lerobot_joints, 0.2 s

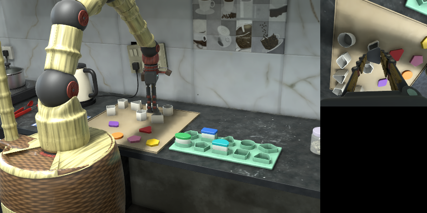R joints -6 27 33 79 0 42 -109, 652 66 86, -1 0 -100, -91 -41 0, 46. Torso joints 258. Camera -730 -866 709, 79 51 -35, 53 -85 -5
{"j1.pos": -5.9, "j2.pos": 26.6, "j3.pos": 32.8, "j4.pos": 78.8, "j5.pos": 0.3, "j6.pos": 41.8, "j7.pos": -108.6, "grip.pos": 35, "t1.pos": 257.7}

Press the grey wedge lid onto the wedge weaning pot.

{"j1.pos": -4.7, "j2.pos": 27.4, "j3.pos": 32.7, "j4.pos": 78.0, "j5.pos": 0.3, "j6.pos": 41.7, "j7.pos": -109.7, "grip.pos": 28, "t1.pos": 257.7}
